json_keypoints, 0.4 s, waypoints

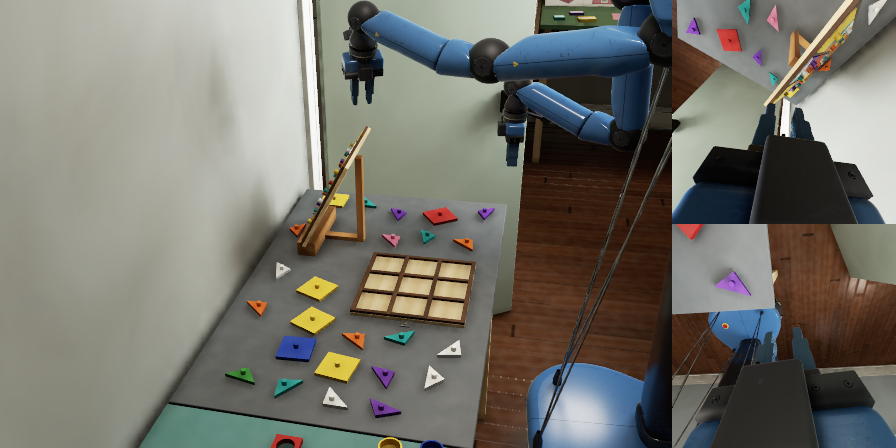R 327 -341 935, 0 0 -100, 5 -100 0, 25. L 721 -80 1208, 9 -25 -97, 94 34 0, 25. Base. Camera 433 1733 1858, 18 -86 -48, -98 -18 -4
{"right": {"points": [326.6, -340.9, 1055.0, 326.1, -318.5, 935.0, 328.3, -363.8, 935.1]}, "left": {"points": [710.3, -50.8, 1323.9, 742.0, -72.7, 1208.0, 699.3, -88.2, 1208.2]}, "base": [0.0, 0.0, 0.000]}

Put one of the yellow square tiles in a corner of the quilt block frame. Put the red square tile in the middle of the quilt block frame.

{"right": {"points": [326.6, -341.1, 1054.9, 326.1, -318.7, 934.9, 328.2, -364.0, 935.0]}, "left": {"points": [710.2, -50.9, 1323.7, 741.9, -72.8, 1207.8, 699.2, -88.3, 1208.0]}, "base": [9.1, 4.8, 0.005]}
